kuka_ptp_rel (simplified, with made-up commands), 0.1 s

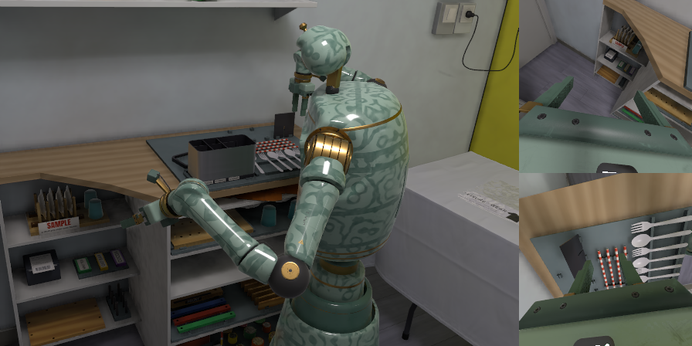R joints 109 125 -80 123 -135 136 -92, 207 -549 153, 1 1 -100, -64 77 0, 47. L joints 17 52 -1 122 -137 69 160, 535 298 93, 71 -41 -57, -49 -87 1, 110. Torso joints 274. Base. Camera 103 1429 782, 11 -90 -42, -99 -15 7

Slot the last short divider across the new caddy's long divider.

R: PTP_REL {A1 -0.29, A2 0.30, A3 0.02, A4 -0.37, A5 -0.05, A6 -0.43, A7 0.01}
